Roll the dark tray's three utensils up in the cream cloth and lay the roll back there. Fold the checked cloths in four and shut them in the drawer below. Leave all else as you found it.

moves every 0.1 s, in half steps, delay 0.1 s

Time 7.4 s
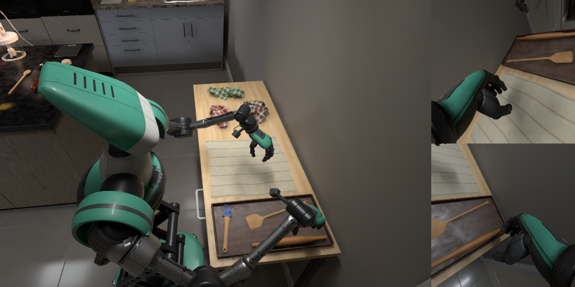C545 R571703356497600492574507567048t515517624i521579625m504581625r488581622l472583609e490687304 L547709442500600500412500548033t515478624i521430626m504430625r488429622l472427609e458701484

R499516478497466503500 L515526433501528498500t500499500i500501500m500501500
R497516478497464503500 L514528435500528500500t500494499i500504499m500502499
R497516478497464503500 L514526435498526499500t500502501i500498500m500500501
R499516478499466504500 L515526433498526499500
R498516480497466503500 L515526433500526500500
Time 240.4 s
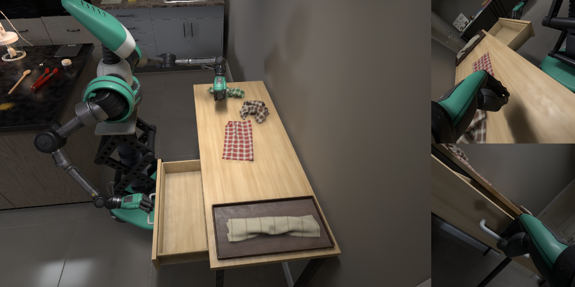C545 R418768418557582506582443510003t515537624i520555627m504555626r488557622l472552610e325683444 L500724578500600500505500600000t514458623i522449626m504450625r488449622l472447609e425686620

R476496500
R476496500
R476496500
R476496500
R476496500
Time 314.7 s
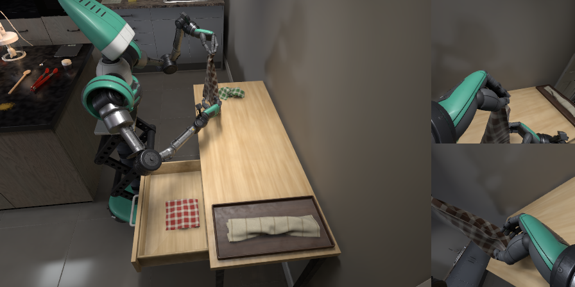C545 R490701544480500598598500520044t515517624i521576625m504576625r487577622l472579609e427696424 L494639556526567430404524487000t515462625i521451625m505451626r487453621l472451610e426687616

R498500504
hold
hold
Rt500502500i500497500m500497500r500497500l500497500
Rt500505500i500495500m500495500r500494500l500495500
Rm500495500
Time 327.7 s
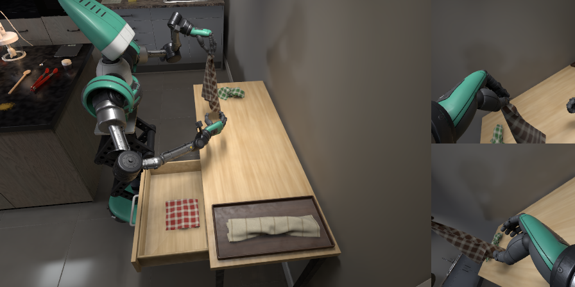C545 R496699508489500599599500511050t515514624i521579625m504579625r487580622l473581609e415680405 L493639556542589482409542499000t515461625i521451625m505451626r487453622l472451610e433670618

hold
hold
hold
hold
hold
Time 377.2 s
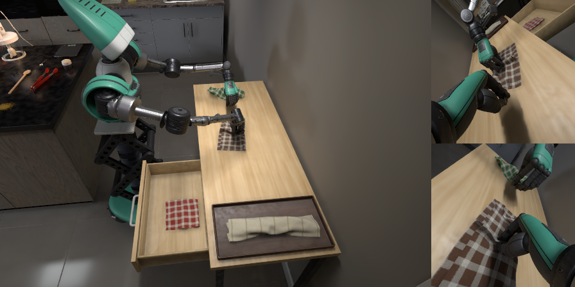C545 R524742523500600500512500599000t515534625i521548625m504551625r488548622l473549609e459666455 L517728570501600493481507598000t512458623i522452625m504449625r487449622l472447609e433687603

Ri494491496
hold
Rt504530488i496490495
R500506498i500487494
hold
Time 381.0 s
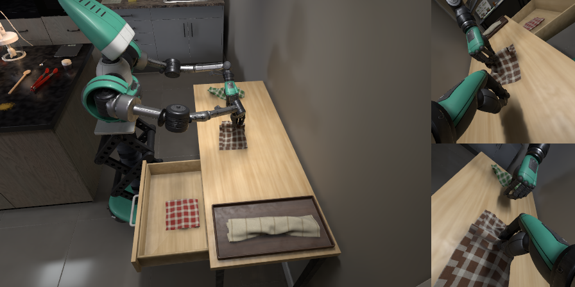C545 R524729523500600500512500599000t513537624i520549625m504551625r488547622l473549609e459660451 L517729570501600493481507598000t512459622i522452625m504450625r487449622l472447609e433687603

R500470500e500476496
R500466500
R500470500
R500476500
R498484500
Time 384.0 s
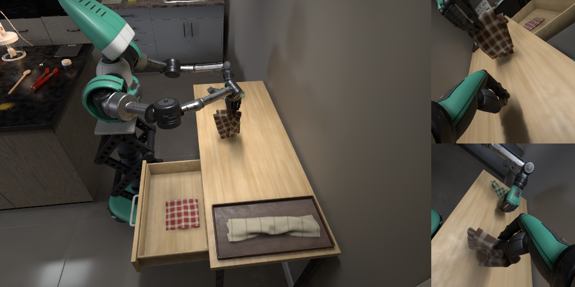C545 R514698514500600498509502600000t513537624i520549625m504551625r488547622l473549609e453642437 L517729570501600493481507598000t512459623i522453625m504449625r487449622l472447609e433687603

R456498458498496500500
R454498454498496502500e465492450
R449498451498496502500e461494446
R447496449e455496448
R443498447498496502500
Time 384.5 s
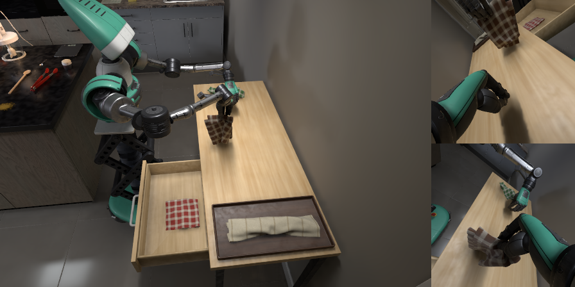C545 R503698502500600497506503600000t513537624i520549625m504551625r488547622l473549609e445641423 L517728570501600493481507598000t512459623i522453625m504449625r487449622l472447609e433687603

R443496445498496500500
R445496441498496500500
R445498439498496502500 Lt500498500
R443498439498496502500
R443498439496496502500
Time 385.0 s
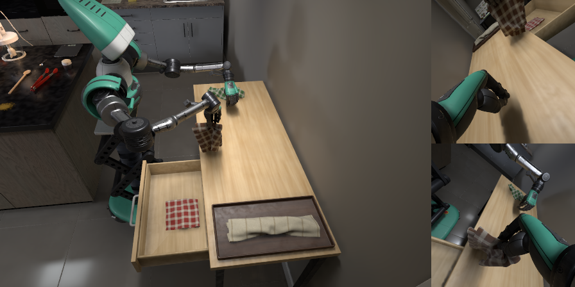C545 R488698486500600495503505600000t513537624i520549625m504551625r488547622l473549609e431643409 L517728570501600493481507598000t512459623i522452625m504449625r487449622l472447609e433688603

R445498437 Lt500499499
R449498437498496500500
R451498434498496500500
R453498434498496502500
R455498434498496502500
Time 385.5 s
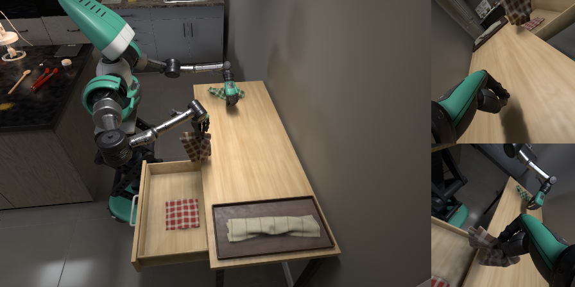C545 R475697470501600494500506600000t513537624i520549625m504551625r488547622l473549609e414648399 L517729570501600493481507598000t512459622i522452625m504449625r487449622l472447609e433688603

R459498436498496502500
R463500436496496502500
R467500438496496502500
R473500439498496500500
R477498439498496500500
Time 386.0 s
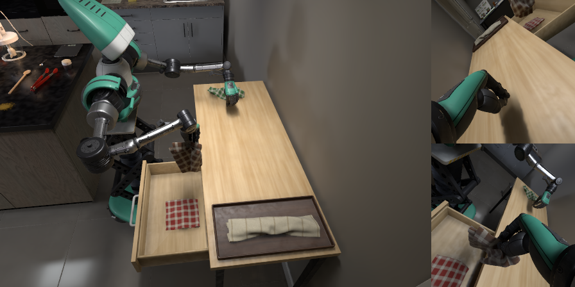C545 R466697454500600492497508600000t513537624i520549625m504551625r488547622l473549609e398653395 L517728570501600493481507598000t512459622i522452625m504449625r487449622l472447609e433688603

R481500441e466520502
R485500441496498500500
R489504440494498500500 Lt500498500
R489508438492496500500
R489512436
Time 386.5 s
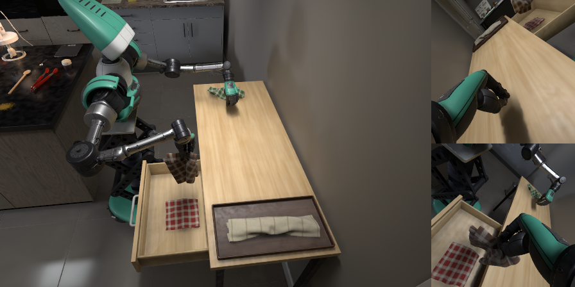C545 R462698439501599490494510599000t513537624i520549625m504551625r488547622l473549609e388658394 L517728570501600493481507598000t512459622i522452625m504449625r487449622l472447609e433688603

R489516436494498500500
R489520436494498500500
R491520434494498500500
R491522434494498500500
R493524436494498500500e492510502
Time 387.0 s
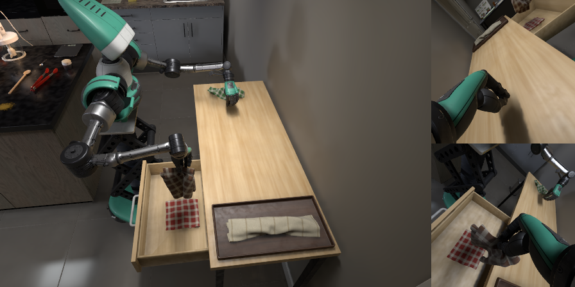C545 R459702420501599485492515598000t513537624i520549625m504551626r488547622l473549609e383659395 L517728570501600493481507598000t512458623i522452625m504449625r487449622l472447609e433688603

R493526438494498500500
R495526438494498500500
R495530440494498500500
R499528442494498498500
R501530446494498498500
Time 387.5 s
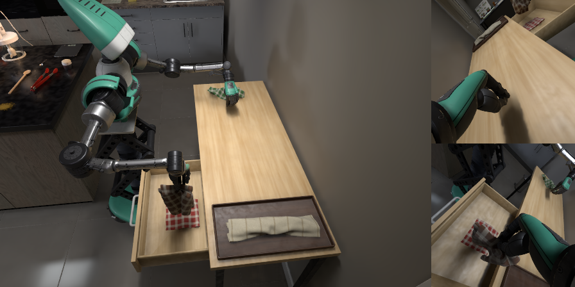C545 R458710404502598480490520598000t513537624i520549625m504551626r488547622l473549609e381660395 L517729570501600493481507598000t512458623i522452625m504449625r487449622l472447609e433687603

R501534448494498500500
R501538450
R503540450496500500500
R504544452494500498500
R506546454494500498500
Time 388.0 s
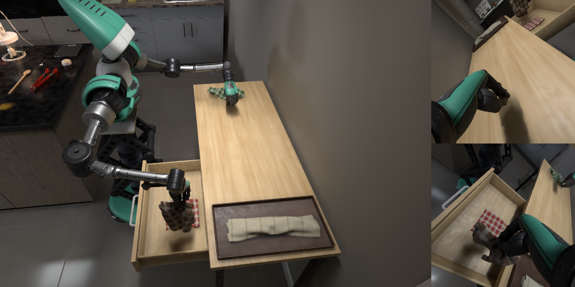C545 R459719390502597477490524597000t513537624i520550625m504551626r488547622l473549609e384658395 L517729570501600493481507598000t512458623i522452625m504449625r487449622l472447609e433687603

R504538464
R505526476498500500500
R503512488
R500504496
hold
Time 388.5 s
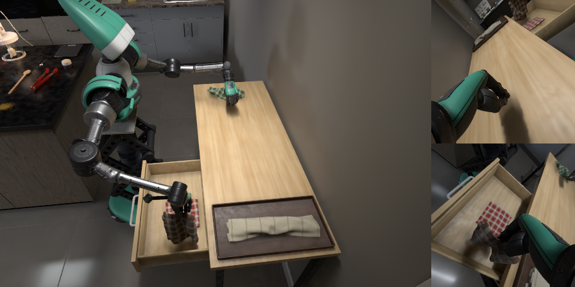C545 R460727383502597474490526596000t513537624i520550625m504551626r488547622l473549609e388657394 L517729570501600493481507598000t512458623i522452625m504449625r487449622l472447609e433687603

hold
Li500499500
hold
hold
hold
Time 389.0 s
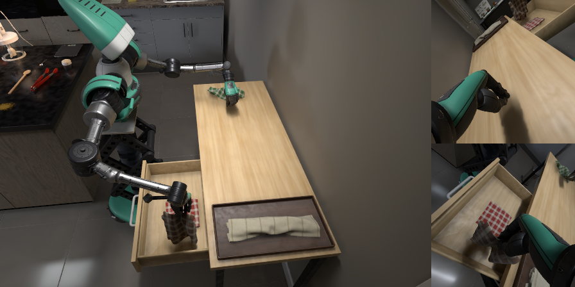C545 R460727383502597474490526596000t513537624i520550625m504551626r488547622l473549609e388657394 L517729570501600493481507598000t512459623i522453625m504449625r487449622l472447609e433687603

hold
hold
hold
hold
hold
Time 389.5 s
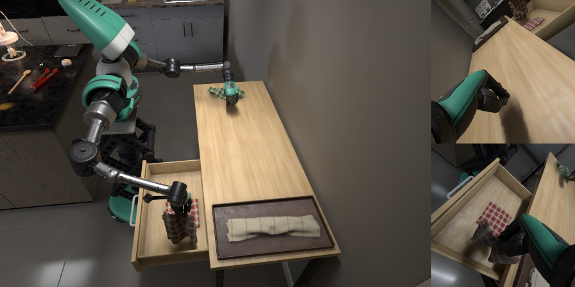C545 R460727383502597474490526596000t513537624i520550625m504551626r488547622l473549609e388657394 L517729570501600493481507598000t512459623i522453625m504449625r487449622l472447609e433687603

hold
hold
hold
hold
hold
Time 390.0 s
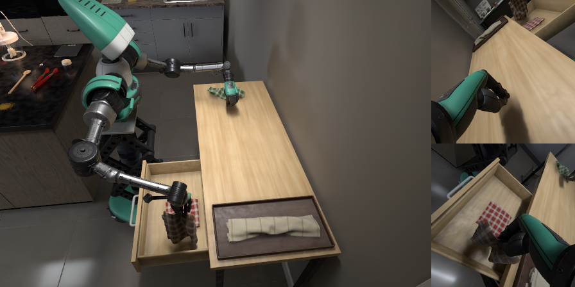C545 R460727383502597474490526596000t513537624i520550625m504551626r488547622l473549609e388657394 L517729570501600493481507598000t512459623i522453625m504449625r487449622l472447609e433687603

hold
Lt500499499
hold
R500500502
R500506506498500498500 Li501498501
R499512512e494508500
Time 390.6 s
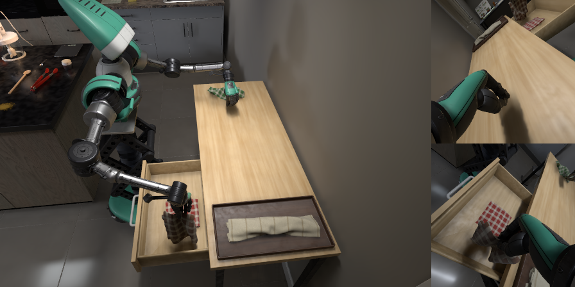C545 R460727383502597474490526596000t513537624i520550625m504551626r488547622l473549609e388657394 L517729570501600493481507598000t512459622i522453625m504449625r487449622l472447609e433687603

R499516518498500500500e496508500
R501518522498500500500 Li500499500
R501518524
R497520524498500498500
R497520524498500498500
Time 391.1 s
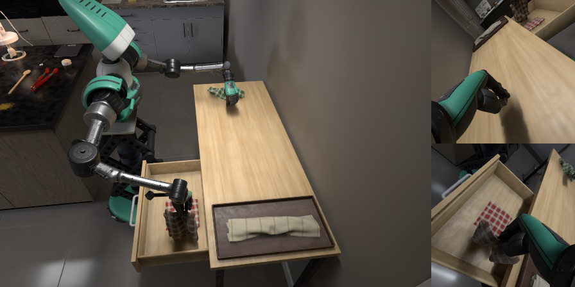C545 R460731388503596472490528596000t513537624i520550625m504551626r488547622l473549609e387658394 L517728570501600493481507598000t512459622i522452625m504449625r487449622l472447609e433688603

R497518526496500498500 Lt500498500
R499516528
R499516528496500500500
R499514526496500500500
R497514528496500500500
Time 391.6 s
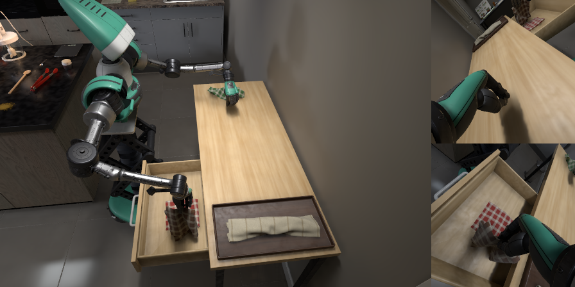C545 R460736395504595469490531594000t513537624i520550625m504551626r488547622l473549609e386658394 L517728570501600493481507598000t512459623i522453625m504449625r487449622l472447609e433688603

R495514528496500498500
R495514528494498498500
R495514528
R498514530496500500500
R499516528494500498500
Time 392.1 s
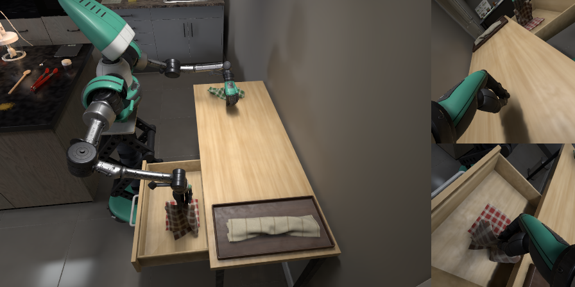C545 R459740401504594465490535593000t513537624i520550625m504551626r488547622l473549609e385658394 L517728570501600493481507598000t512459623i522453625m504449625r487449622l472447609e433688603

R497516528494500498500
R495516528496500500500
R497516528496500500500
R497516526494500498500
R497516526494500498500
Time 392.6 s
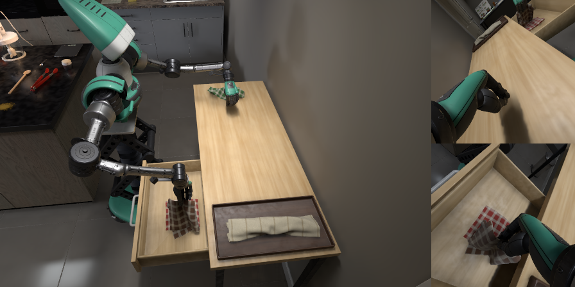C545 R458745409505592460490540591000t513537624i520550625m504551626r488547622l473549609e387658394 L517728570501600493481507598000t512459623i522453625m504449625r487449622l472447609e433688603

R497516526496500500500
R497516526496500500500
R497514520
R499508514498500498500
hold
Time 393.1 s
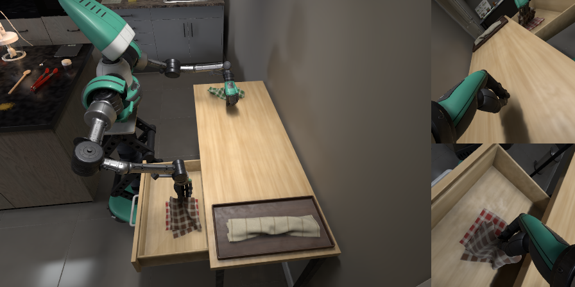C545 R458748414505590457490543590000t513537624i520550625m504551626r488547622l473549609e390657394 L517729570501600493481507598000t512459623i522453625m504449625r487449622l472447609e433688603

R498500502
hold
hold
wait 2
R500504506498500500500
R499508512496500500500
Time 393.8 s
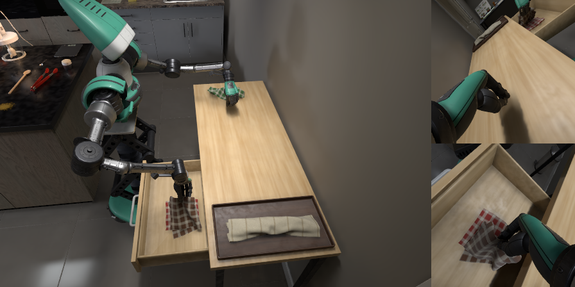C545 R457749415506590456491544589000t513537624i520550625m504551626r488547622l473549609e390657394 L517729570501600493481507598000t512459623i522453625m504449625r487449622l472447609e433688603

R497514518494500500500
R495516522494500500500
R495518526494500500500
R495520526494500500500
R495520526494500500500
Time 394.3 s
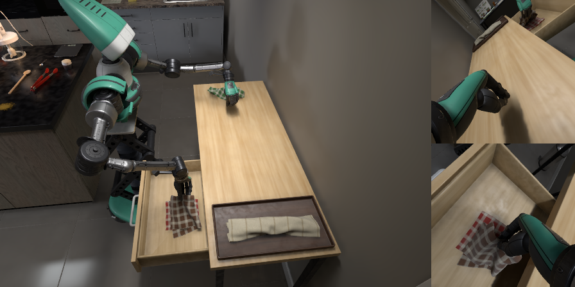C545 R457753420505587452491549587000t513537624i520550625m504551626r488547622l473549609e393657395 L517728570501600493481507598000t512459623i522453625m504449625r487449622l472447609e433688603

R493520524494500500500
R495520524494500498500
R495520524494500500500
R495520524494500500500 Li500498500
R495520524494500498500
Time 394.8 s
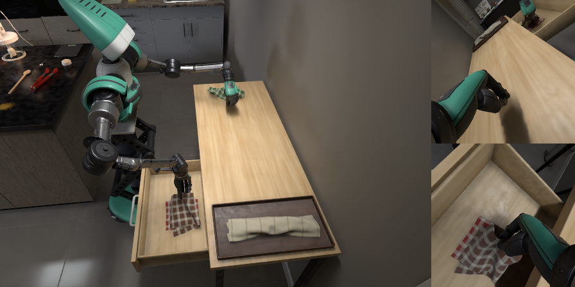C545 R455758426505585447490553584000t513537624i520550625m504551626r488547622l473549609e400657395 L517728570501600493481507598000t512459623i522453625m504449625r487449622l472447609e433688603

R495520524494500498500
R493520524494500500500
R495522522494498500500
R495522522494498498500
R495522522494500498500
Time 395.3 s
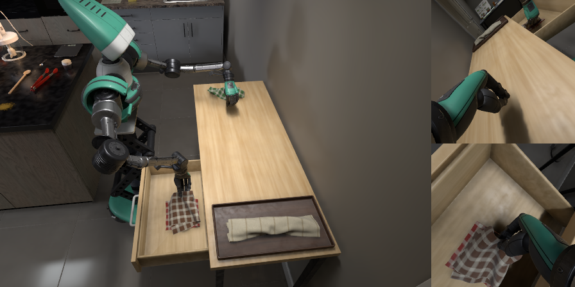C545 R454764432506581442490558581000t513537624i520550625m504551626r488547622l473549609e408658397 L517728570501600493481507598000t512459623i522453625m504449625r487449622l472447609e433688603

R495520522494500498500
R497518518m501491496e520512509
R499512512498500500500e510512505
R498506506
hold
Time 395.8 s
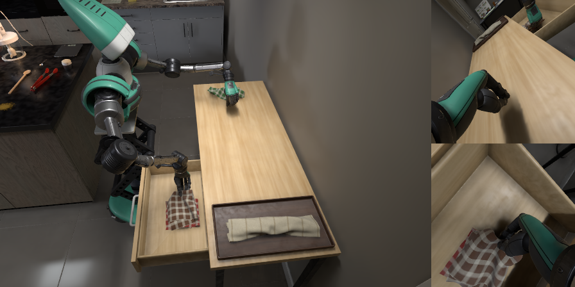C545 R453768436506579439491562578000t513537624i520550625m505551626r488547622l473549609e414660400 L517728570501600493481507598000t512459623i522453625m504449625r487449622l472447609e433687603

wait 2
Rt505524490i500488495m499493496r500502500l499502500
Rt503510496i501500499m499502498r499510501l499507501
Rt502494499i501513501m499509498r500515500l498516501
Rt502488500i499518500m500514499r500516500l500517500
Rt502484501i499517500m500514500
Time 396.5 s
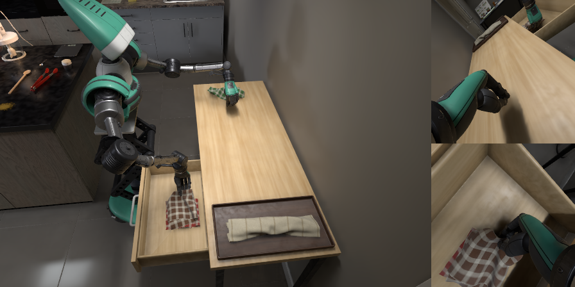C545 R453768437506579439491561578000t514539623i521553626m504554625r487555622l472556610e414660400 L517729570501600493481507598000t512459623i522453625m504449625r487449622l472447609e433687603

Rt500490501i500510499m500510501r500508500l501507499
Ri500503500r500505500l501504500
Rt499500500m500501500
Rt500501500
hold
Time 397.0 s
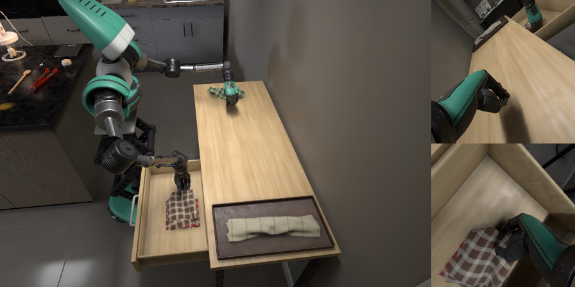C545 R453768437506579439491561578028t515525624i521569626m504568625r487569622l473571609e414660400 L517729570501600493481507598000t512459623i522453625m504449625r487449622l472447609e433687603

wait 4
R499498512
R497498524502500500500
R496494532504500500500
R496488534506500500500
R498480530510502499500
R499472524514502499500
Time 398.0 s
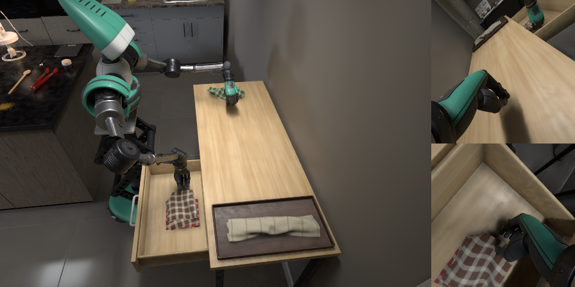C545 R452767443506580441491560580028t515525624i521569626m504568625r487569622l473571609e416661400 L517729570501600493481507598000t512459623i522453625m504449625r487449622l472447609e433687603

R499462516518504501500
R499454512520504501500
R498452506522506501500
R500454500522506501500
R502456496522508501500
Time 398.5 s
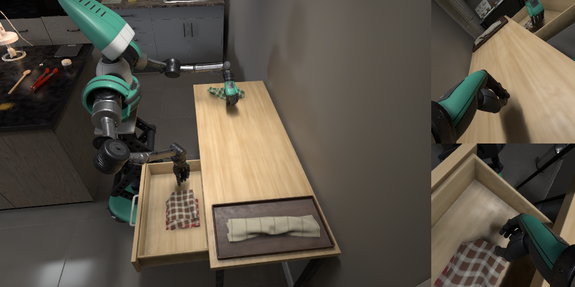C545 R452758447504589454493546589028t515525624i521569626m504568625r487569622l473571609e407658397 L517729570501600493481507598000t512459623i522453625m504449625r487449622l472447609e433687603

R502458492522510501500
R503458486522510501500
R505458482522510501500
R507458478522510501500
R505462474520510501500
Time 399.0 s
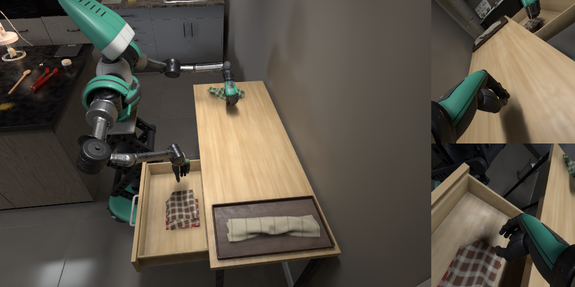C545 R453747445501596473501527596028t515525624i521569626m504568625r487569622l473571609e394655395 L517729570501600493481507598000t512459623i522453625m504449625r487449622l472447609e433687603

R505468476516508499500
R503478482512506499500
R501488490
Re494506498 Lt500499499
R500500502500500500500
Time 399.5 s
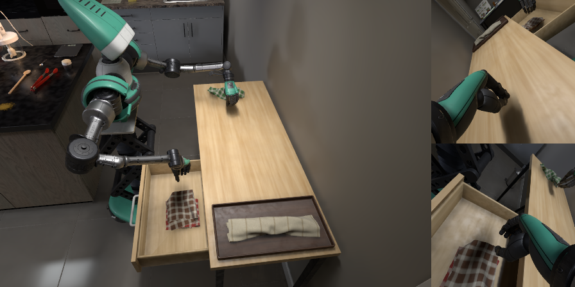C545 R454740441500599486507514599028t515525624i521569626m504568625r487569622l473571609e386654394 L517728570501600493481507598000t512459623i522453625m504449625r487449622l472447609e433687603

hold
R500500500 L500498502500498500500i501496502
L498498504500492500500t500505501i501490503m499494501r500493501l499494502
L496496508500482500500t499518502i501479503m499484502r500482501l498484502
L493494512500472500500t499527502i501475501m500475501r500479500l500475500
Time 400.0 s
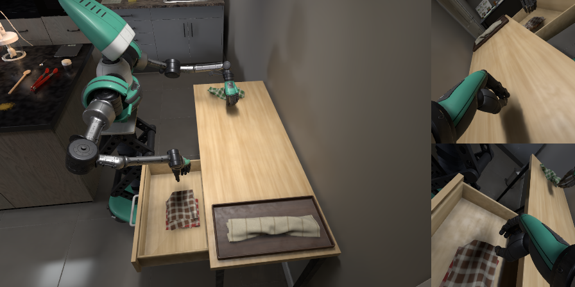C545 R454740441500599486507514599028t515525624i521569626m504568625r487569622l473571609e386654394 L517728570501600493478507597000t512459622i522449626m504449625r487448622l472446609e433688604

L491492516500466500500t500523500i500480499m500482499r500479499
L491492516500464500500t501513500i499486498m501488499l501490499
L493492516500462500500t502504500i499493498m500494499l501494499
L493494516500462500500
L493494516500462500500t502499500i499499499
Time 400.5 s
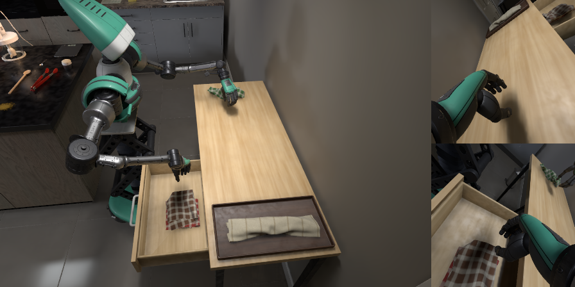C545 R454740441500599486507514599028t515525624i521569626m504568625r487569622l473571609e386654394 L515727574503600494451507587048t512486624i522422627m504424626r487422621l472422610e424695611

L493494516502462502500l500499500
L493494516502462502500
L495496518500462500500
L495496518500462500500t501500500
L497496518500462500500i500501500
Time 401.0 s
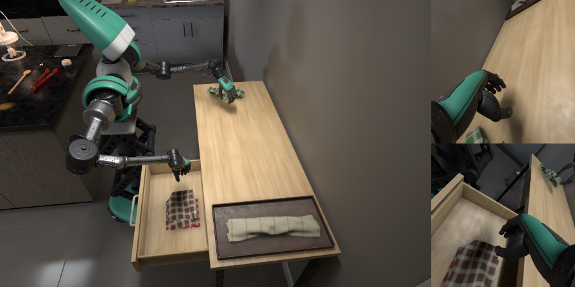C545 R454740441500599486507514599028t515525624i521569626m504568625r487569622l473571609e386654394 L514725578504600496427506568049t514485624i521421626m504422625r487422621l472419609e416699616

L497498516500462500500
L497498518500462500500
L499498518502462502500
L499500518502462502500
L499500516500462502500
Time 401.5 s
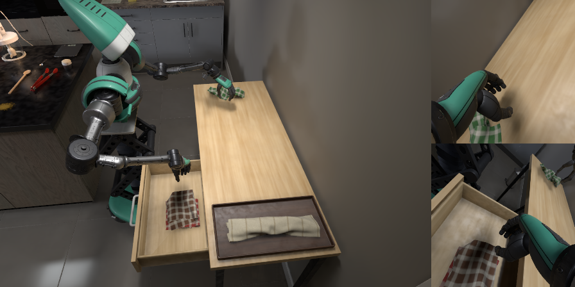C545 R454740441500599486507514599028t515525624i521569626m504568625r487569622l473571609e386654394 L513725584505600498407506536048t514485624i521422626m504422625r487422621l472419609e411701618

L499500516500462502500
L501500518500462502500
L501502518500462502500
L501502518500462502500
L501500518500464502500
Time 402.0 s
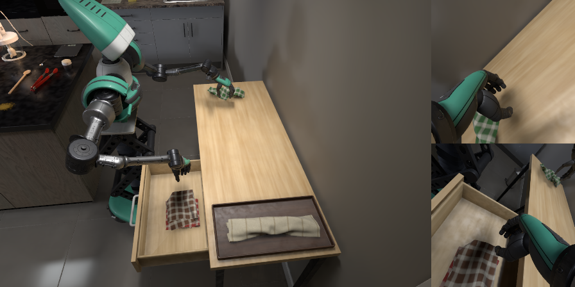C545 R454740441500599486507514599028t515525624i521569626m504568625r487569622l473571609e386654394 L513725588504600499400504503048t514485624i521422626m504422625r487422621l472419609e410703617

L501500518500464502500
L501500518500462502500
L501502518500462502500
L503502518500462502500
L503504520500462502500
